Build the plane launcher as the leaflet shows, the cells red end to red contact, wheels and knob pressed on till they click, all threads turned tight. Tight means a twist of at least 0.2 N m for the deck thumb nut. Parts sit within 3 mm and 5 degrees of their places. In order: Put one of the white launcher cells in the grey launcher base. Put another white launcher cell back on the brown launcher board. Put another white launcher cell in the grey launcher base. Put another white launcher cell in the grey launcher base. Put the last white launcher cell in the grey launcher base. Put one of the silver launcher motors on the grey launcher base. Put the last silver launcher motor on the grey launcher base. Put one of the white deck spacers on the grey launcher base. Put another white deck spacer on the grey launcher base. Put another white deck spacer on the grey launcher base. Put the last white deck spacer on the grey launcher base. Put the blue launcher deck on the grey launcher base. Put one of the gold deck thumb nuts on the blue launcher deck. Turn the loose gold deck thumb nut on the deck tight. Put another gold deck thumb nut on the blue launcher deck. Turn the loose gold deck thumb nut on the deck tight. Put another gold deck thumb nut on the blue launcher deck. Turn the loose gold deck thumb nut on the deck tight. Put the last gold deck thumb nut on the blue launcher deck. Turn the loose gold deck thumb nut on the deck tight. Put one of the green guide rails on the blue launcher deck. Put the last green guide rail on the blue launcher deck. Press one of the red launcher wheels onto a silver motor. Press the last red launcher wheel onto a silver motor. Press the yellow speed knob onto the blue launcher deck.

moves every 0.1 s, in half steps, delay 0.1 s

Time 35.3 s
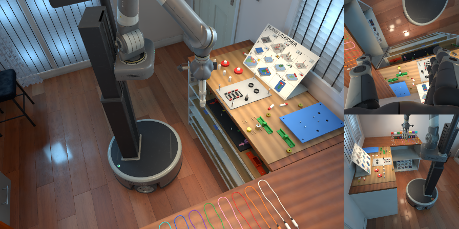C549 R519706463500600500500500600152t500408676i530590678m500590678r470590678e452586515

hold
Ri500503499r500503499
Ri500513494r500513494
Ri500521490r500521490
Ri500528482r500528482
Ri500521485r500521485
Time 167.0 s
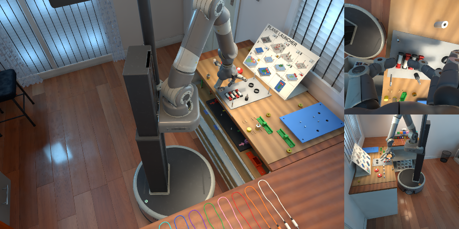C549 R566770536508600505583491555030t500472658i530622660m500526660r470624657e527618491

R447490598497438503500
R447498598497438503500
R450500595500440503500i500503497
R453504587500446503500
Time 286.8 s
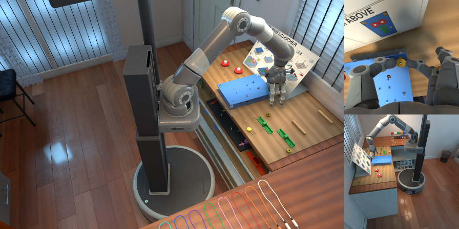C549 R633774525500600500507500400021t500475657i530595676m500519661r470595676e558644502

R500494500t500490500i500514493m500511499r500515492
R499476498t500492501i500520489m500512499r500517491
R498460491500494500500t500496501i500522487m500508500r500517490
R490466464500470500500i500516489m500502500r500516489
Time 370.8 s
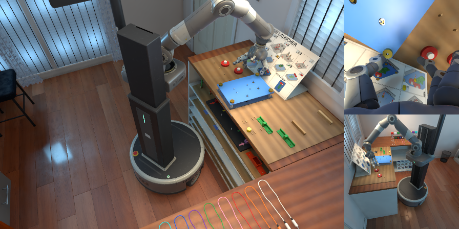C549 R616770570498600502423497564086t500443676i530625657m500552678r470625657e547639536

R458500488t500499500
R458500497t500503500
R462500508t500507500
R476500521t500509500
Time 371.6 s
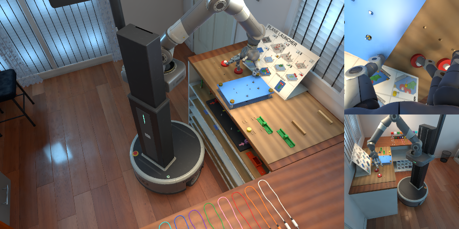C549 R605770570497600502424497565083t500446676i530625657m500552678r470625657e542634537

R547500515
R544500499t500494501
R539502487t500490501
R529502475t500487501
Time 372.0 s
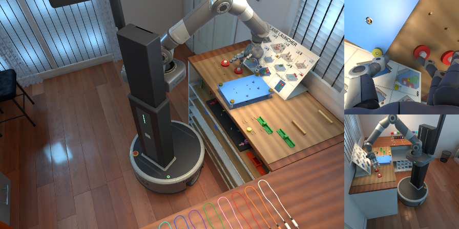C549 R613769575497600502423497564073t500456675i530625657m500552678r470625657e546638539

R514502467t500486500
R494500466t500488500
R478498471
R466498482
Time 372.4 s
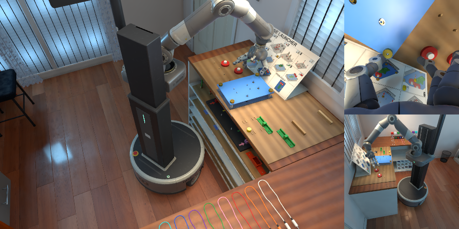C549 R616770570498600502423497564086t500443676i530625657m500552678r470625657e547639536

R461500491
R460500500t500503500
R462500508t500507500
R476500518t500509500
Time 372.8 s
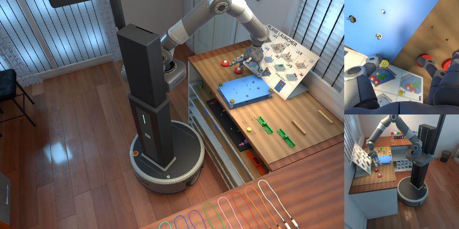C549 R608770567498600502423497564093t500436676i530625657m500552678r470625657e543635534

R489500528t500510500
R506500529t500509500
R522500529t500508500
R540500529
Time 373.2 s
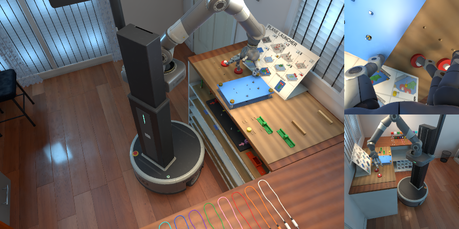C549 R605770570497600501425497566085t500444675i530625657m500552678r470625657e542634537

R552500527t500501501
R559500520t500495501
R547504494t500489501
R530500477t500487501
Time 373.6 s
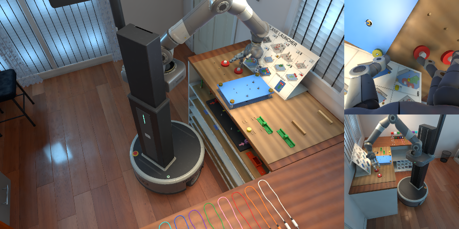C549 R612769575497600501424497565072t500457675i530625657m500552678r470625657e546638539

R515500466t500484501
R497502466t500485500
R480504462t500484500
R462504456t500482500
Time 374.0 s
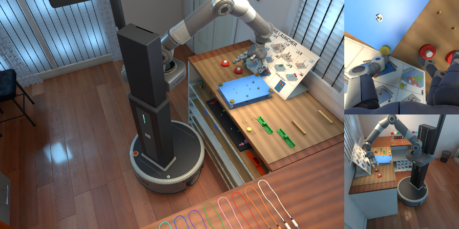C549 R616769573498600503422497562076t500453676i530625657m500552678r470625657e547639537

R449504459t500486500
R447506475
R450508488t500498500
R460512503t500503501
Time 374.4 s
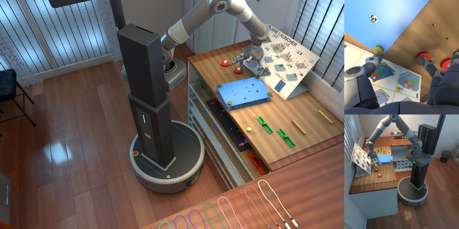C549 R609768569500600502420499560095t500434675i530625657m500552678r470625657e542634535

R472512511t500512502
R489510518t500519502
R507510523t500525502
R525510526t500530502
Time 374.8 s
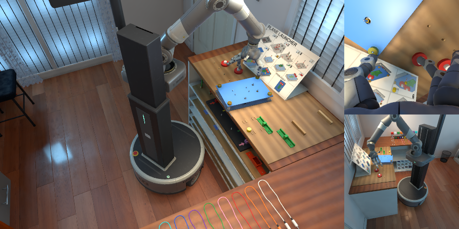C549 R607768571501600501421500561106t500423674i530625657m500552678r470625657e541633537

R537508521t500527501
R544500505t500507500
R538500492t500498500
R524500482t500494500
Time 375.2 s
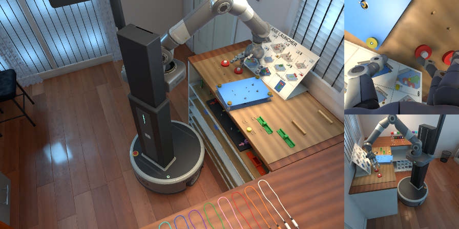C549 R614770575497600502423497564077t500452676i530625657m500552678r470625657e547639539

R510500475
R497498466
R492498462
R494500474t500499500e494496481
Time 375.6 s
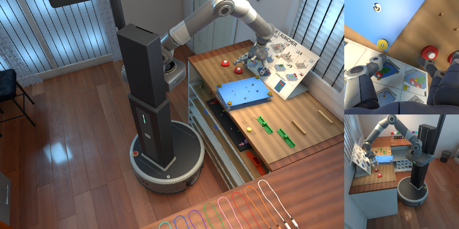C549 R617770570497600502423497564083t500446676i530625657m500552678r470625657e547640536

Re499500490
hold
hold
R502498493
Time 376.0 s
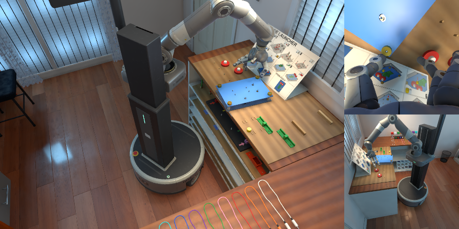C549 R616770566498600502423497564083t500446676i530625657m500552678r470625657e547639534

R505498485
R503500482
R497500481
R494500481
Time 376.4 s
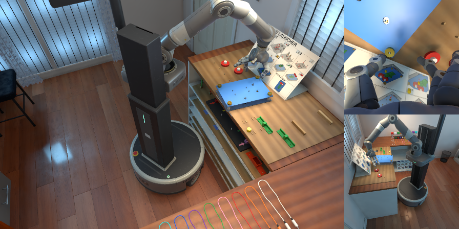C549 R617770564498600502423497564083t500446676i530625657m500552678r470625657e547639533

R491500484
R492500488
R495500494
R497500497
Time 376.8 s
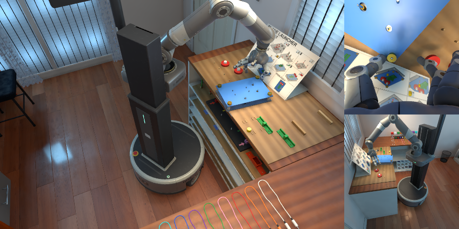C549 R615769560498600502423497564083t500446676i530625657m500552678r470625657e545638531

hold
hold
R505500496t500504500m500496500
R508500493499500498500t500505500m500495500
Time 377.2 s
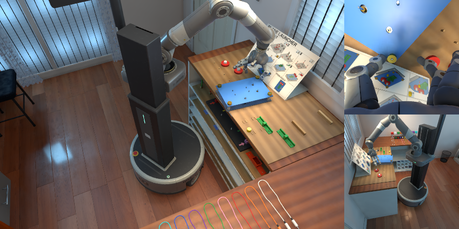C549 R615769560498600502423497564083t500446676i530625657m500552678r470625657e545638531

R508500493m500495500
R505500496t500505498m500495498
R503500497t500505496m500495496
R505500496t500505494m500494492
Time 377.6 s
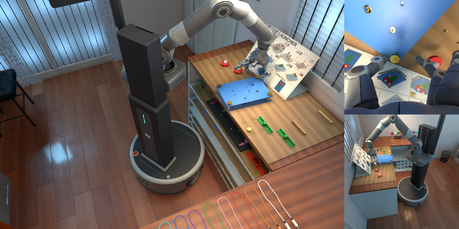C549 R616770558498600501423498564071t500451675i530625657m500546677r470625657e546638530

R506500498499498498500t500505493m500495493
R506500498499496498500t500505492m500496492
R503504497499492498500t500504493m500496493
R503508497500488500500t500503494m500496493
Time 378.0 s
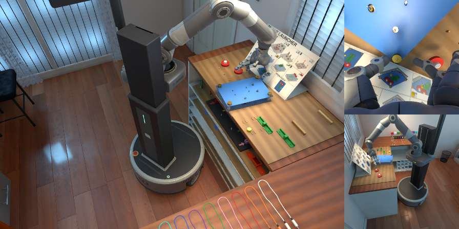C549 R618770558499600501422499562058t500458667i530625657m500539668r470625657e546639530

R505508496500486500500t500502496m500495494
R505508496499486498500t500501497m500495496
R503508497499486498500t500501497m500496498
R503508497500486500500t500502496m500496499
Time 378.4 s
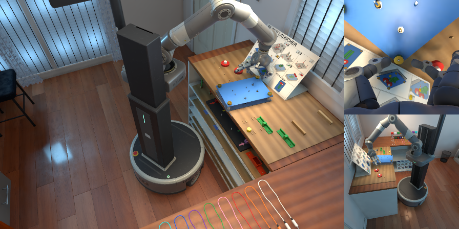C549 R618772557499600500416499554048t500462661i530625657m500533661r470625657e547640530

R505510496500486500500t500503497m500494499
R503510497499486498500t500504499
R502508499500486497500t500504500m500495500
R502508499502486499500m500495500
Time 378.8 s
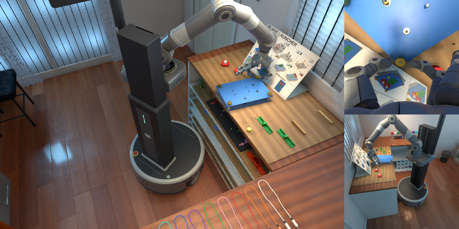C549 R619774556500600500410500544040t500465658i530625657m500528660r470625657e548642529

R502504499500490500500t500503500m500495500
R500502500500494500500t500506500m500495500
Rm500495500
Rt500505500m500495500
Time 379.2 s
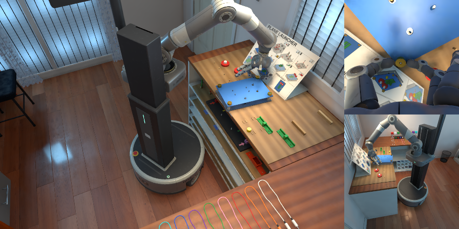C549 R619775556500600500407500537030t500469658i530625657m500522660r470625657e549642528

Rt500504500m500495500
Rt500504500m500495500
Rt500504500m500501500
Rt500503498i500499501m500494497r500499501
Rt500510495i500494505m500482490r500494505
R500500500t500516491i500493506m500472482r500493506
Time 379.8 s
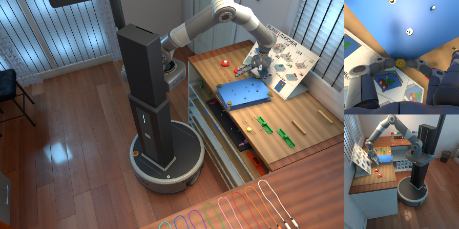C549 R619775556500600500407500538022t500474658i530625657m500519660r470625657e549642528

Rt500518490i500492506m500470480r500493506
Rt500520490i500492506m500470481r500492506
Ri500492506r500492506
Ri500492505r500492506
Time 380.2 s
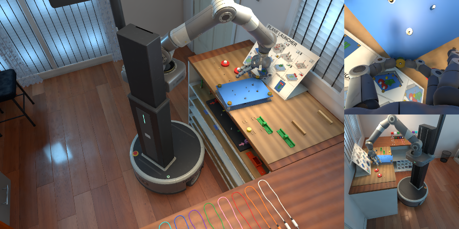C549 R619775556500600500407500538018t500475657i530616664m500517659r470617664e549643528

Ri500492505r500492505
Ri500492505m500470480r500492505
Ri500492505r500493504
R500496497i500492505r500493504
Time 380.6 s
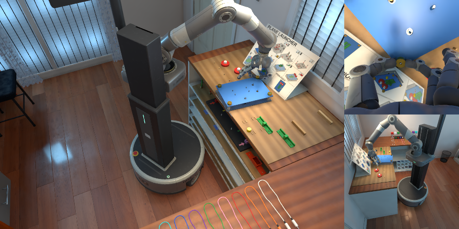C549 R619775556500600500408500538018t500476658i530607670m500517660r470607670e549643528

Ri500491504r500494503
hold
Ri500495502r500496502
Rr500496502
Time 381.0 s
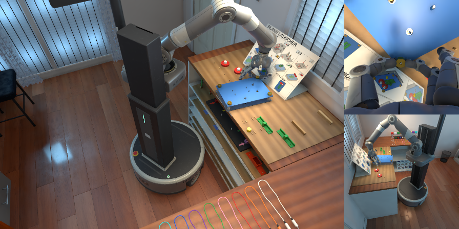C549 R619775556500600500408500538018t500476658i530596675m500517660r470599674e549643528

R500498500500524500500
R500498500500568500500
R500496500500572500500
R501496502500538500500
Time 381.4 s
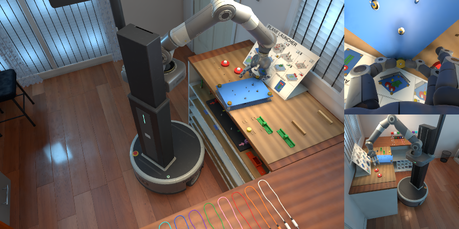C549 R619775556500600500424500565017t500476658i530595676m500517659r470596676e549642530

hold
hold
R502498499500534500500
R503498500500562500500
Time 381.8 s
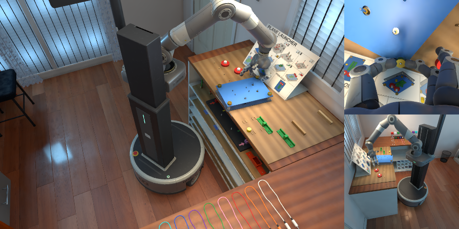C549 R620775556500600500433500574017t500476658i530595676m500517659r470596676e548641531

R501496502499544498500
hold
R500498500500504500500
hold
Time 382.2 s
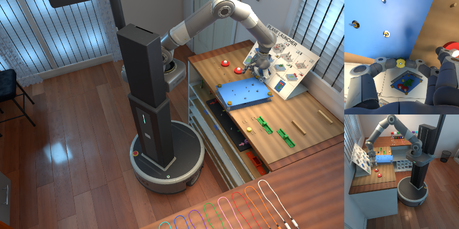C549 R620775556500600500453500588017t500476658i530595676m500517659r470596676e548641535

Rt500514492m500476486r500499500
Rt500505498m500491497
R500500500t500499500m500500501r500501500
Rt500498500m500501500r500501500
R500498500t500497499m500502499
Rt500496500m500503499
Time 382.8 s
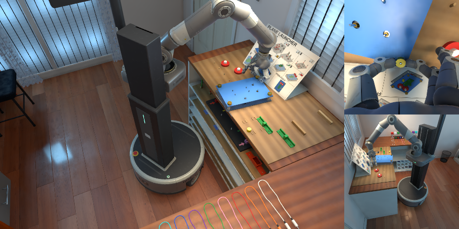C549 R620774556500600500454500589022t500474658i530595676m500519661r470596676e548641534

R499494498500502500500t500492501i500514493m500510499r500514492
R499480496t500495500i500517491m500511499r500521487
R498466486t500498500i500517490m500507500r500520487
R494468453500502500500i500516489m500502500r500514490
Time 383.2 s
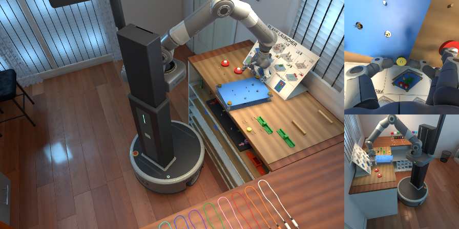C549 R620771556500600500455500589036t500468658i530607670m500528660r470611668e547640534

R489480417501504502500i500514490r500510492
R488490394501504502500t500501500i500511492r500507494
R488496387501504502500i500506495
R486500385501504502500r500503498
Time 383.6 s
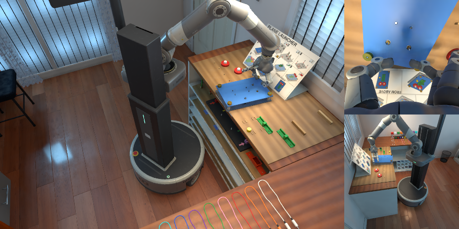C549 R617767536500600501457499590036t500469658i530623658m500529660r470623659e542636527

R486502385503504500500
R486502385503506500500i500502498
R486502385501506502500
R486502385
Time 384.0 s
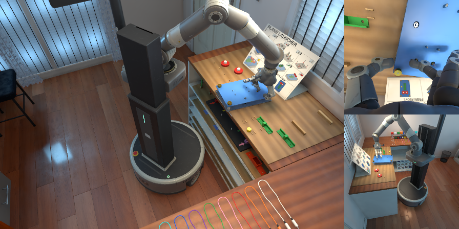C549 R614768511499600503460497592036t500469658i530623659m500529660r470625657e539636514

R488504384500504500500i500503497
R488506384500506500500
R488510387501506502500
R488518400501504502500
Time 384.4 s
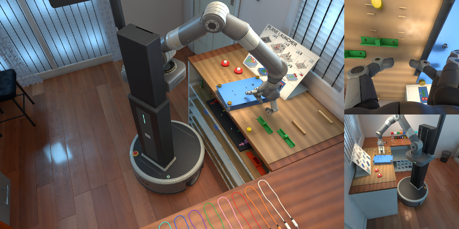C549 R612769485499600504463496593036t500469658i530622659m500529660r470625657e536639503

R492522417500504500500
R496526446
R499528474
R502522493
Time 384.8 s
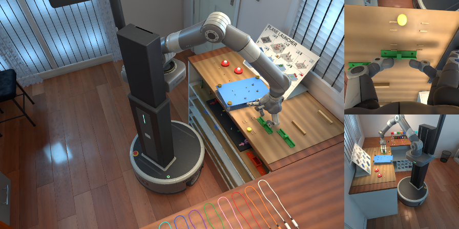C549 R610774469498600505466495594036t500469658i530622659m500529660r470625657e536646494

R504512502
hold
hold
hold
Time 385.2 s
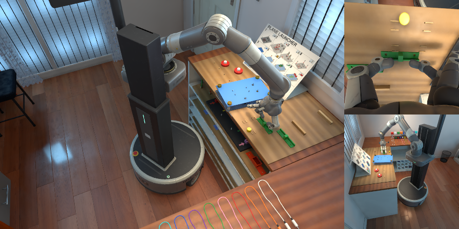C549 R611777469498600504465496594036t500469658i530622659m500529660r470625657e538648493

R501512502i500502498
R501524502t500505498i500500499m500492497r500497503
R501526502t500503500i500502498m500497500r500499500
R500520500t500505498i500502498m500492497r500498502
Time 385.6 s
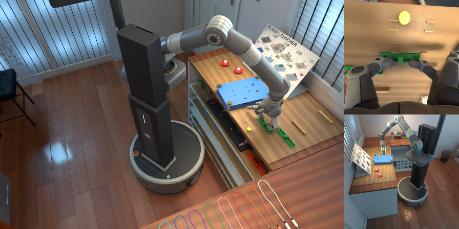C549 R611780469498600504465496594031t500471657i530620661m500525659r470624658e539649493

R500514500t500512495i500501499m500483492r500497503
R500508500t500501500i500505496m500498500r500503497
R500504500t500506498i500502498m500491497r500500499
Rt500496503i500505496m500510506r500504497
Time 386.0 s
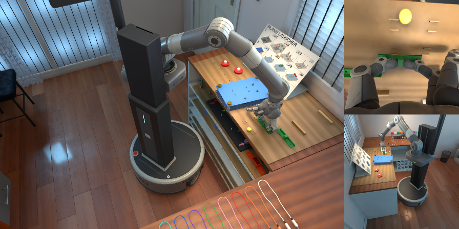C549 R611783469498600504466496594015t500478655i530620662m500516655r470622660e540651492

Ri500505496
Rt500496502
Rt500505501m500497502
Rt500507500m500496500
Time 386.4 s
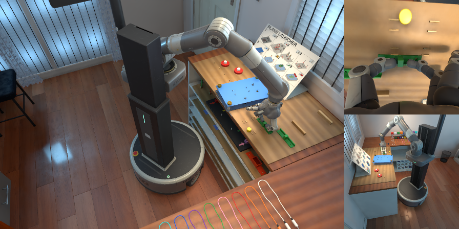C549 R611783469498600504466496594025t500475658i530624658m500523660r470625657e540651492

Rt500507500m500495500
Rt500505500m500495500
Rm500495500
Rt500502500m500495500
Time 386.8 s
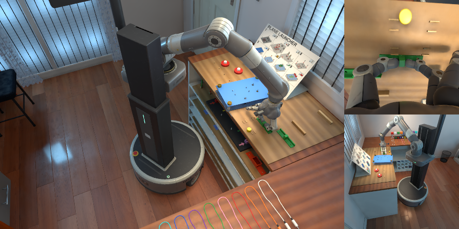C549 R611783469498600504466496594012t500482658i530625657m500517660r470625657e540651492

Rt500499499i500499500m500498498r500499501
Rt500502497i500496504m500494496r500495505
Rt500504496i500493506m500490494r500493506
Rt500505497i500492506r500493506
Rt500506498i500492506m500490496r500492506
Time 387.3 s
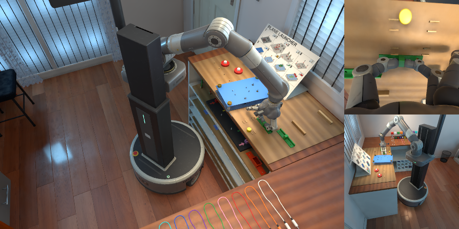C549 R611783469498600504466496594010t500482657i530622660m500515659r470621660e540651492

Rt500506498i500492506r500492506
R500496500i500492505r500492506
R498476501502502499500t500507497i500492505m500490495r500492505
R497454508502506499500i500492505r500492505
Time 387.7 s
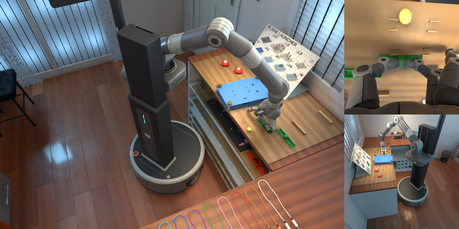C549 R611783469498600504466496594009t500483657i530612667m500515660r470612667e540651492

R488436532500524500500i500492505r500493504
R478434561498544501500t500506497i500492505r500493504e470436544
R471450583500558500500i500492504r500494503e472438556
R466472592501566502500e479446565
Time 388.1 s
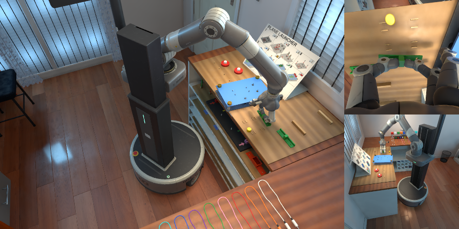C549 R608770476500600504484496599008t500483657i530602673m500515660r470604672e534640498

R466484595501570502500i500496502r500496502
R467488597501572502500i500497501r500496502
R464488596501572502500
R464486596501570502500
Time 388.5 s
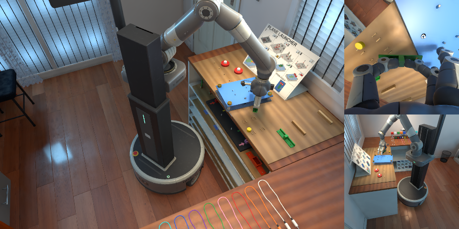C549 R601766497502600504536495593008t500483657i530596676m500515660r470598675e530629513

R464486596501572502500
R466488595500572500500
R466490592501568502500
R468494585501564502500
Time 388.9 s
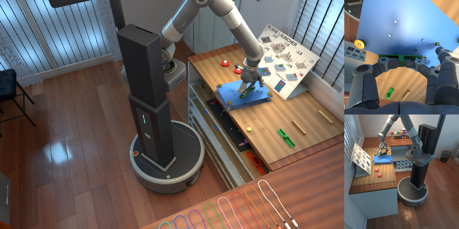C549 R593763519504600502580495560008t500483657i530595676m500515660r470596676e524621529

R477506562500548503500
R487516540501530502500
R496518517501514502500
R499512498500504500500
